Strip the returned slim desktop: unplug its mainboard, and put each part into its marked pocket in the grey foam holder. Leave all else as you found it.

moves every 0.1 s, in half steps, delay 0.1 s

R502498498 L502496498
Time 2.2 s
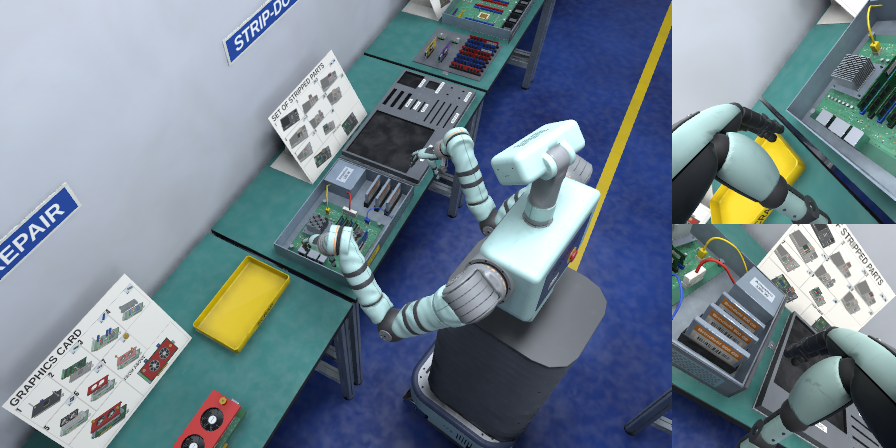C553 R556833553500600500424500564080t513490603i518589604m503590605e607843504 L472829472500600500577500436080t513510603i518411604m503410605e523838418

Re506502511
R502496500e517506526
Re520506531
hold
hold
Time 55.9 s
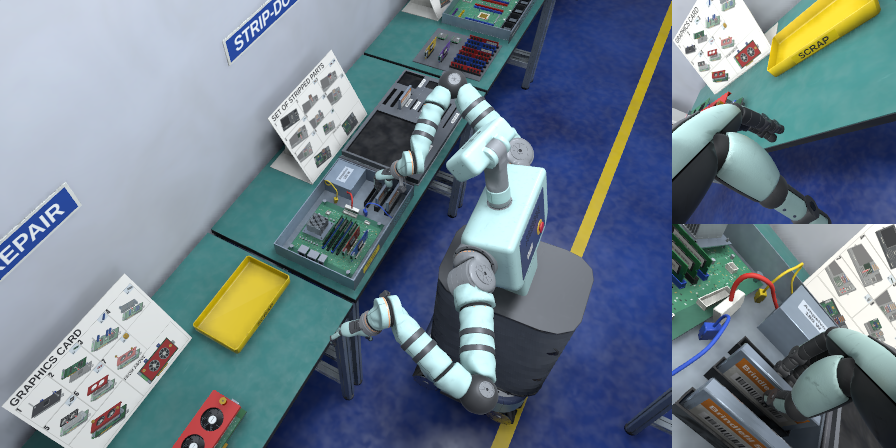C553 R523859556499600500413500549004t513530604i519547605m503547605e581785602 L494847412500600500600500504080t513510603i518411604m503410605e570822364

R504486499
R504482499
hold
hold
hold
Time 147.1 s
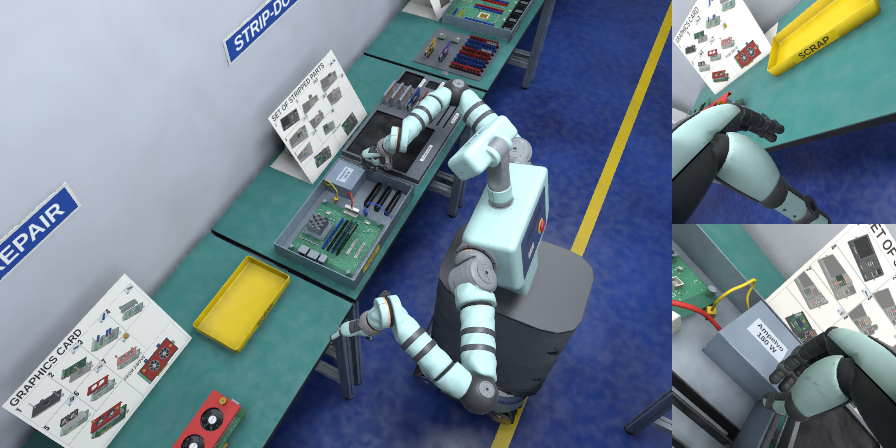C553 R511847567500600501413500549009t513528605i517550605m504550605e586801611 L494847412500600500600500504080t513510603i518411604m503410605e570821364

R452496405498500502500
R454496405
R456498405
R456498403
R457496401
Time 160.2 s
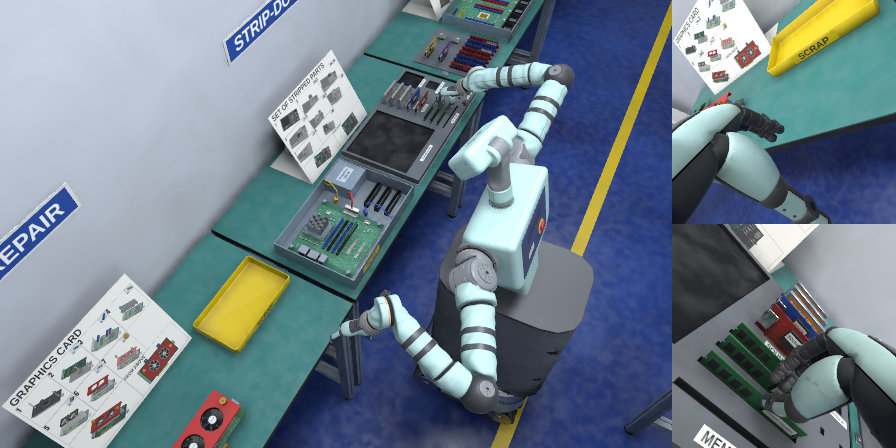C553 R586855656494600506416492554011t513527605i517551606m503552605e665786604 L494846413500600500600500504080t513510603i518411604m503410605e570821364

R435452446t500501500i500499500e487504512
R421476435t500501500m500499500e474514525
R416492430498498500500
R417496428
R419496426m500499500
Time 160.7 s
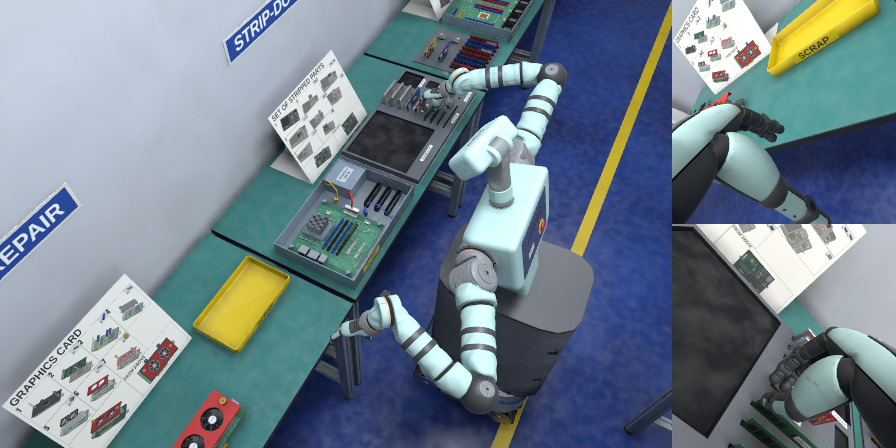C553 R567847640495600506416493553009t513528605i517550606m503551605e661787608 L494846413500600500600500504080t513510603i518411604m503410605e570821364

R421498425498500500500
R422498423
R422496421498498500500
R425496419
R427498416
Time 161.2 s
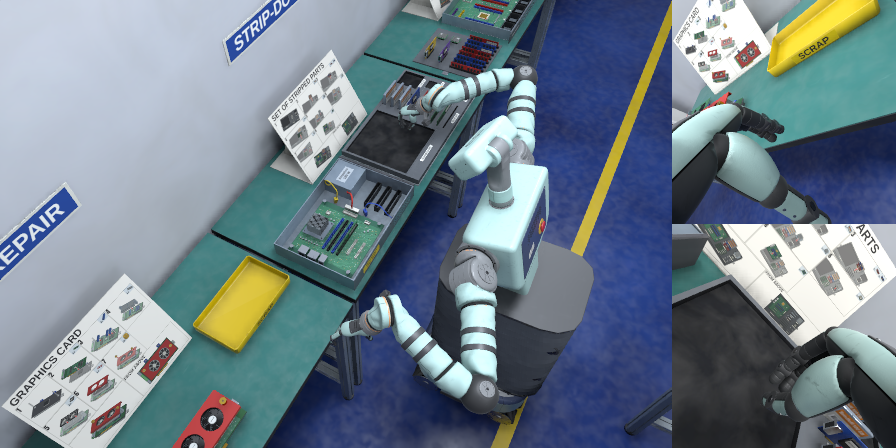C553 R545847619496600504415495553009t513528605i517550606m503550605e642797619 L494846413500600500600500504080t513510603i518411604m503410605e570821364

R430498414500498500500e399526516
R434496415e393516503
R436496412498498500500
R439498410
R441498408
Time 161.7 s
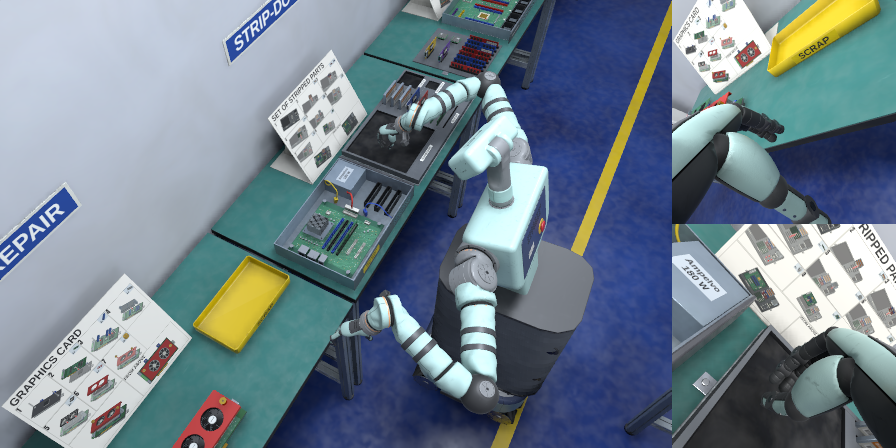C553 R526847595497600503415496552009t513528605i517550606m503550605e614804621 L494846412500600500600500504080t513510603i518411604m503410605e570821364

R445498407
R448498404498498500500
R452496403
R454496403
R457496401498498500500
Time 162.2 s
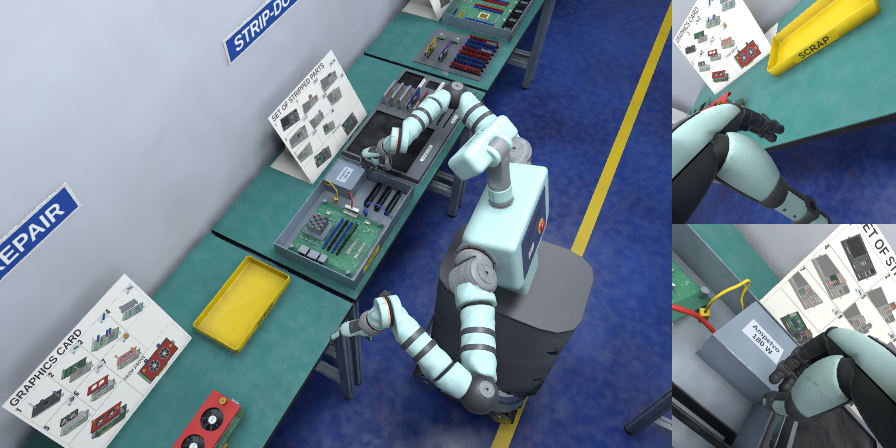C553 R510847568498600502414497552009t513528605i517550606m503550605e586804612 L494847412500600500600500504080t513510603i518411604m503410605e570821364

R459498400
R462498398
R463496399
R466496397498498500500
R468496398
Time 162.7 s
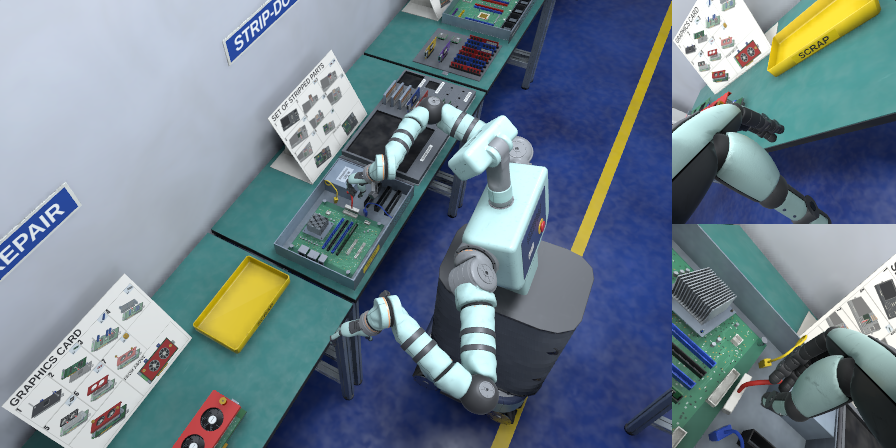C553 R499847540499600502414498551009t513528605i517550606m503550605e564802591 L494847412500600500600500504080t513510603i518411604m503410605e570821364

R468500398
R471508402
R478532426498498502500
R487554454
R494550480
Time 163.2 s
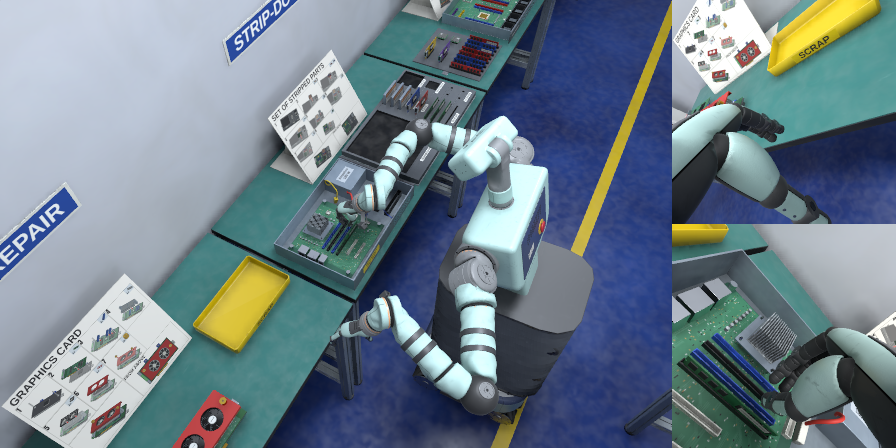C553 R491852515500600501413500550009t513528605i517550606m503550605e552803568 L494847412500600500600500504080t513510603i518411604m503410605e570820364

R501534496
R504516501
hold
hold
hold
hold
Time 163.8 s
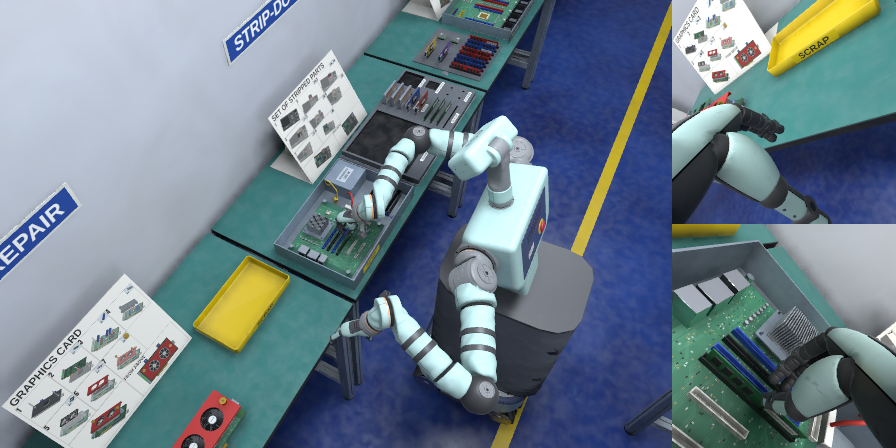C553 R490859513500600500413499550009t513528605i517550606m503550605e551808565 L494847412500600500600500504080t513510603i518411604m503410605e570821364

hold
R504496503
hold
R504496503
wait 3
R504502501
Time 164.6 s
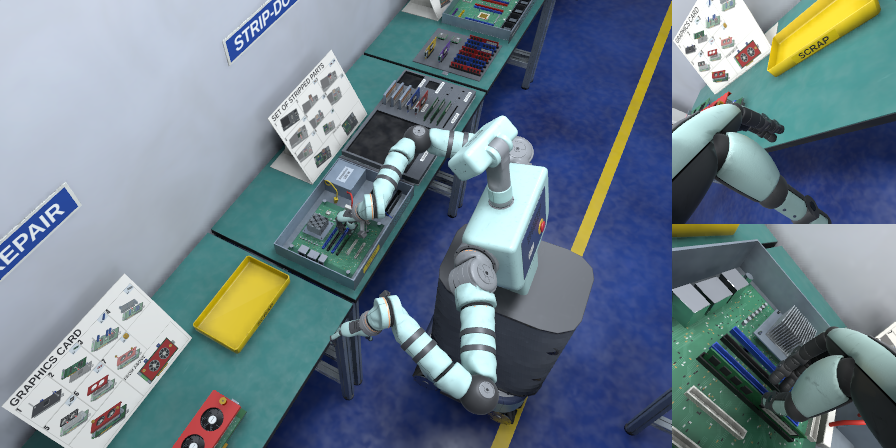C553 R490859514500600500413499550009t513528605i517550606m503550605e551808565 L494847412500600500600500504080t513510603i518411604m503410605e570821364

R504508499
R502516498
R502520500
R504518501
R504512501
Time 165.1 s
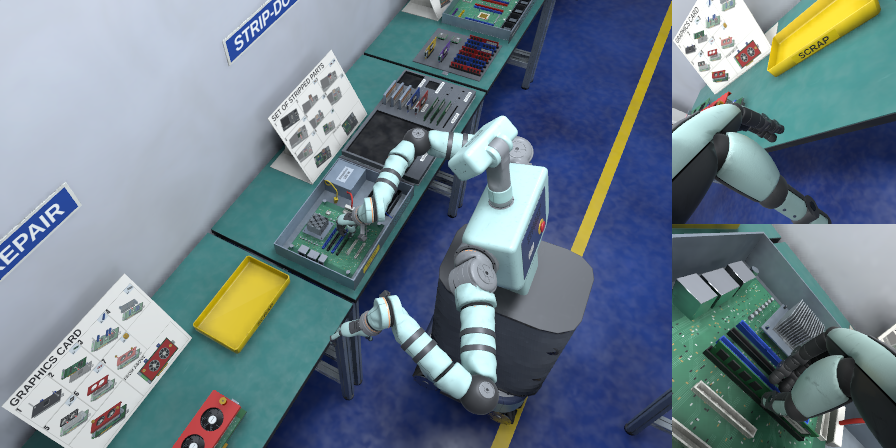C553 R490863513500600500413500550009t513528605i517550606m503550605e551811565 L494847412500600500600500504080t513510603i518411604m503410605e570821364

R502504500
hold
hold
Rt500503500i500496500m500497500
R504498503t500505500i500494500m500495500
Rt500505500i500493500m500495500
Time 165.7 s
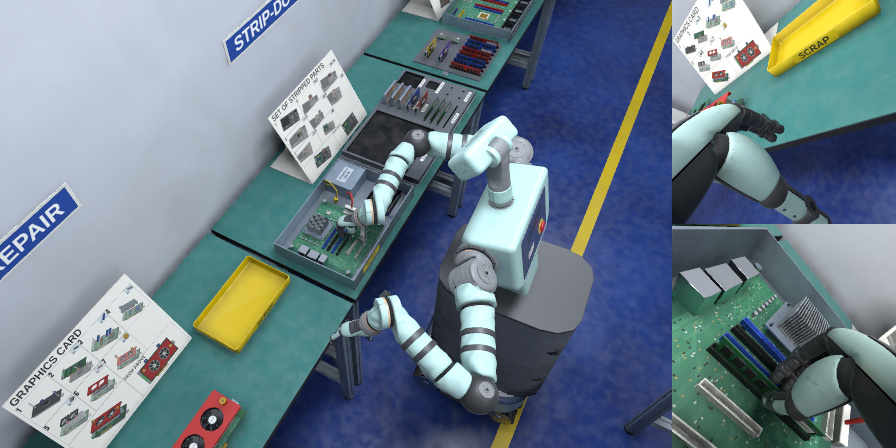C553 R490865513500600500413499550006t513529605i517548606m503549605e551812565 L494847412500600500600500504080t513510603i518411604m503410605e570821364

Rt500505500i500494499m500495500
Rt500503499m500499500
Rt501510496i499492496m500498498
Rt501517493i499489495m500496497
Rt502519492i499487494m500495497
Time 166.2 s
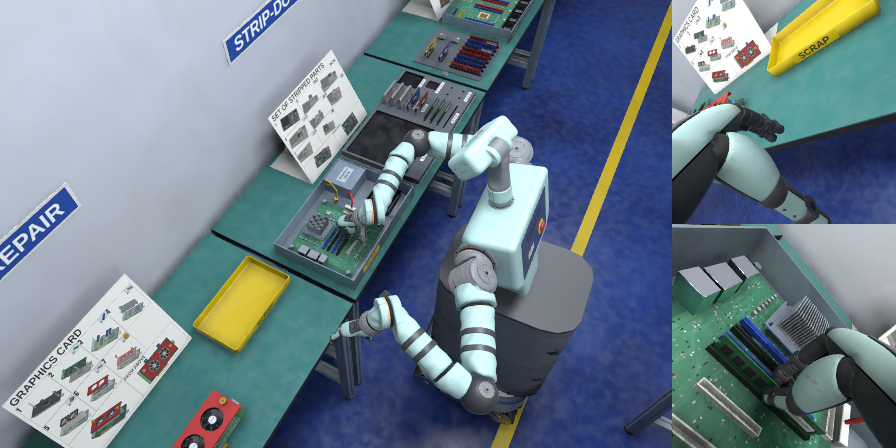C553 R490865514500600500413499550000t513532605i517544606m503545605e551812565 L494847412500600500600500504080t513510603i518411604m503410605e570821364

hold
hold
R502492500
R502488500
R502484500
R502480500500500500500
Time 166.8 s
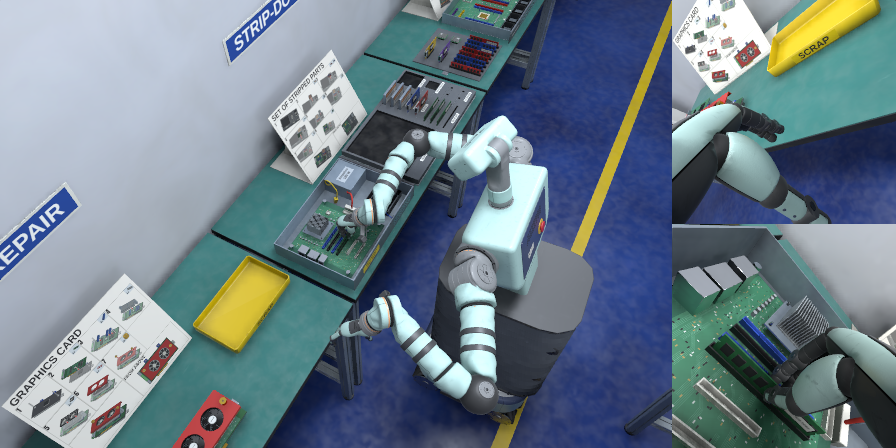C553 R490865514500600500413500550000t513533604i518544606m503545605e551812565 L494847412500600500600500504080t513510603i518411604m503410605e570821364

hold
hold
hold
hold
R502498500
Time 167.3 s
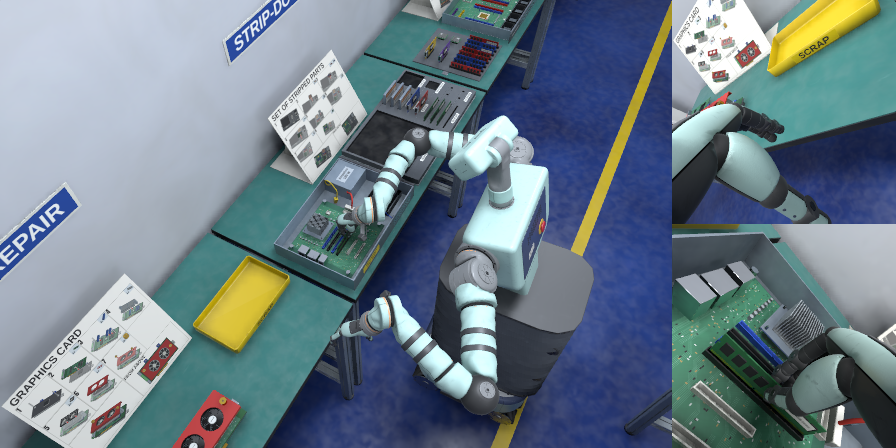C553 R490863513500600500413500550000t513533604i518544605m503545605e551810565 L494847412500600500600500504080t513510603i518411604m503410605e570821364

hold
R504496499
hold
hold
hold
R504484501
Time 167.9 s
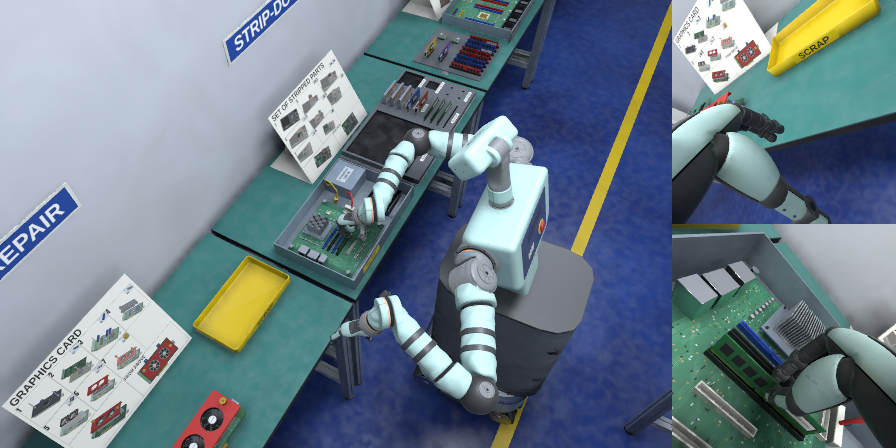C553 R490863513500600500413500550000t513533604i518544605m503545605e551810565 L494847412500600500600500504080t513510603i518411604m503410605e570821364

R504466501t501516494i498488495
R505438505t501515494i498489495m501496498
R509418516t501514494
R518416542
R526428571t501514495i500490496
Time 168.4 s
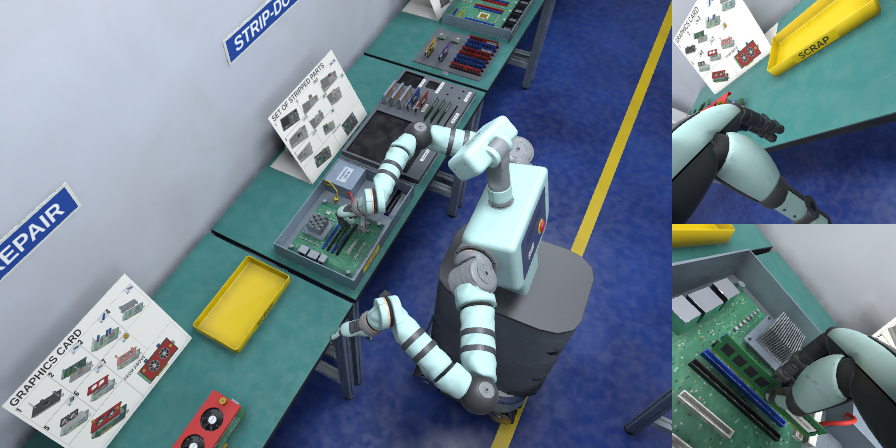C553 R491851515500600500413499550000t513533604i516544605m503545605e552803567 L494847412500600500600500504080t513510603i518411604m503410605e570821364

R532456592e535486581
R536484603
R537496608
R541500608
R544502607500502498500
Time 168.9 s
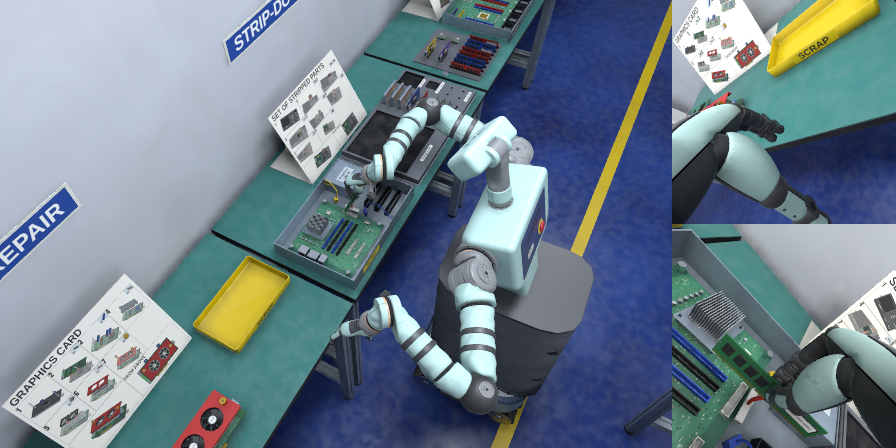C553 R499841539499600500413499550000t513533604i516544606m504545605e563799589 L494847412500600500600500503080t513510603i518411604m503410605e570821364

R546502605
R550502606
R552502605e585520566
R555504601e588522559
R557504601
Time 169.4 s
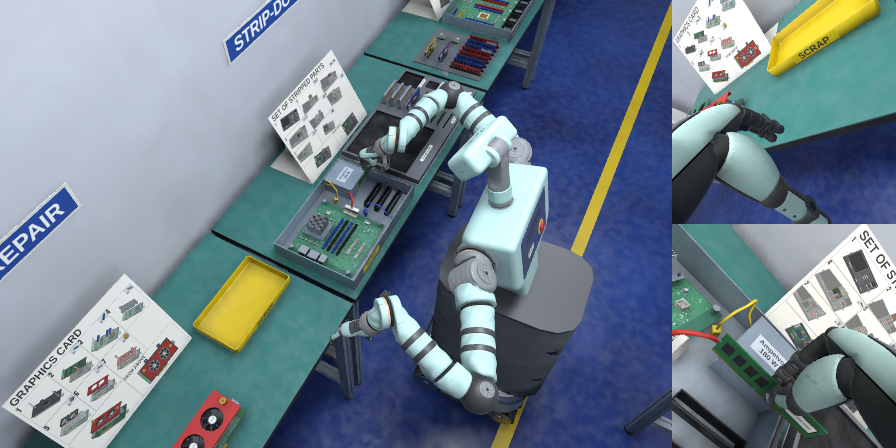C553 R511842568499600500413499550000t513533604i516544606m504545605e584802610 L494847412500600500600500503080t513510603i518411604m503410605e570821364

R560502598
R562502594
R567502593t501513495m500497499
R569500592
R572500586
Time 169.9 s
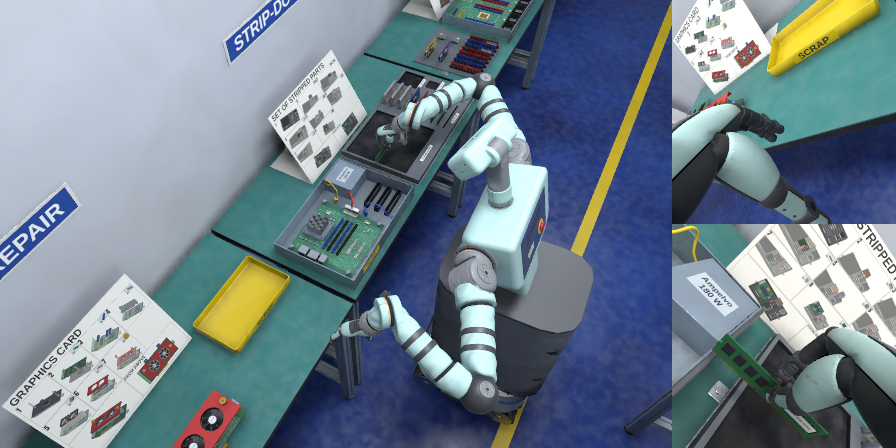C553 R528843595499600500413499550000t513533604i516544606m504545605e613804621 L494846412500600500600500503080t513510603i518411604m503410605e570821364

R577502583
R579502581
R582500580
R584500576
R585502574
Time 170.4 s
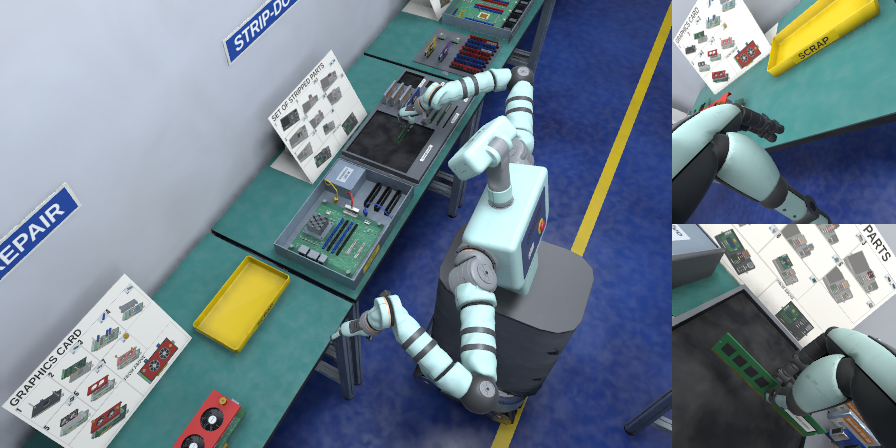C553 R548844618499600500413499550000t513533604i516544606m503545605e643797619 L494846412500600500600500503080t513510603i518411604m503410605e570821364

R587502573
R588500569
R590500567
R593502566498502498500e544480462
R593504564e539492469
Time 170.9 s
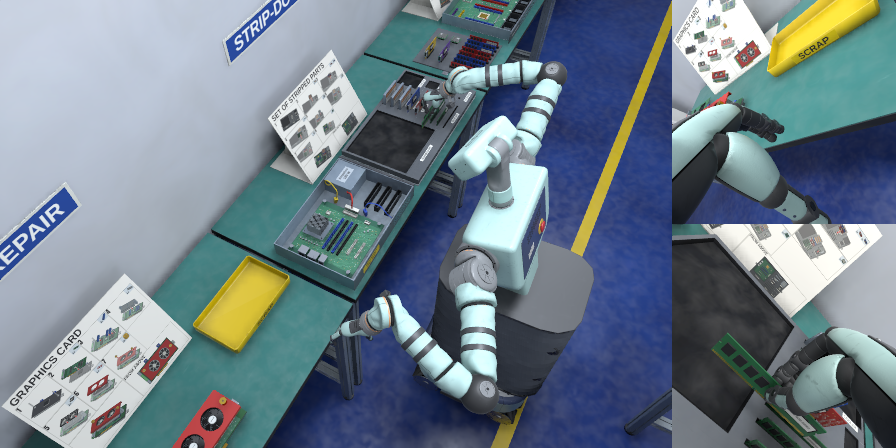C553 R572846638499600500414499550000t513533604i516544606m503545605e662785606 L494846412500600500600500504080t513510603i518411604m503410605e570821364

R590510561
R570534549
R547556532
R523552515
R507534504
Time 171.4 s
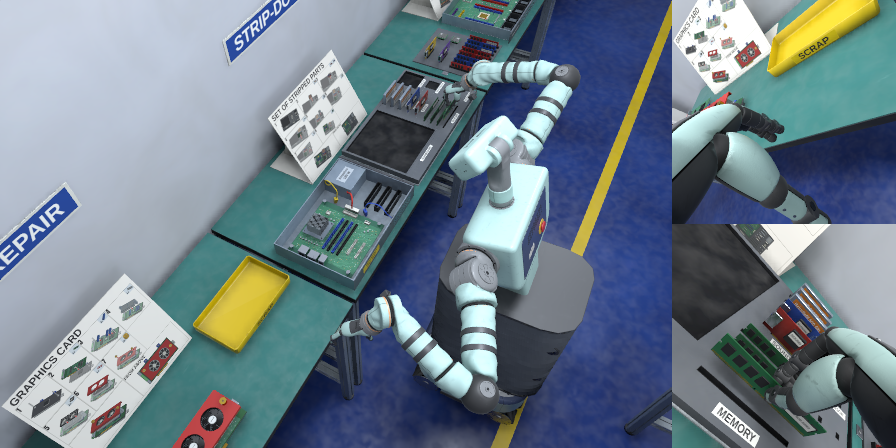C553 R593853653500600499414500551000t513533604i516544606m503545605e668785601 L494846412500600500600500504080t513510603i518411604m503410605e570821364

R502516498
hold
hold
hold
hold
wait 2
